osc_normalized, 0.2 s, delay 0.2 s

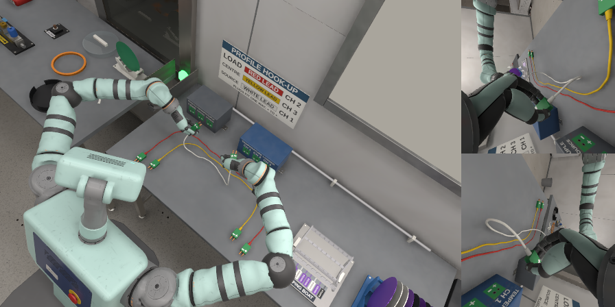R 625 -94 908, 64 34 -69, -51 86 -5, 20, tips 13 22 104, 17 56 105, 3 55 105. L 629 106 913, 60 -29 -75, 48 88 5, 20, tips 13 -23 104, 17 -56 105, 3 -55 105. Base. Camera 93 -355 1900, 47 24 -85, 62 -77 12

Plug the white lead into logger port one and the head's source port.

[0.058, 0.010, -0.050, -0.017, 0.138, -0.175, 0.87, 0.000, 0.000, 0.000, 0.000, 0.000, 0.000, 0.000, 0.000, 0.000, 0.050, 0.011, -0.054, 0.025, 0.148, 0.186, 0.87, 0.000, 0.000, 0.000, 0.000, 0.000, 0.000, 0.000, 0.000, 0.000, 0.000, 0.000, 0.000]
